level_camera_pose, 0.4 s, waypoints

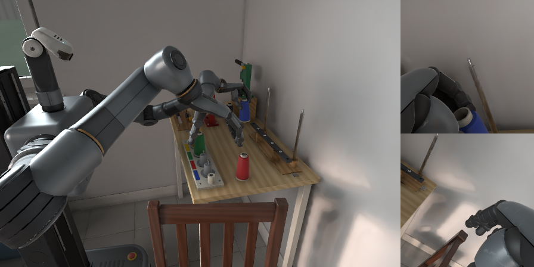R 30 313 566, 0 100 1, 99 0 13, 96, tips 17 -13 122, 29 106 123, 6 107 125, -18 107 121. L 204 420 1103, 50 86 -5, -71 38 -60, 38, tips 16 -13 124, 25 -67 124, 6 -68 125, -13 -42 57. Base. Camera 628, -1 47 88, 100 2 0
R507578392500600501599500513096t500500500i500500500m500500500r500500500 L551605526550586495429538440038t500500500i500500500m500500500r500500500 B500500500

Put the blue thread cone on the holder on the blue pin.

L530604493549587489423537448023t502480497i499508498m500509497
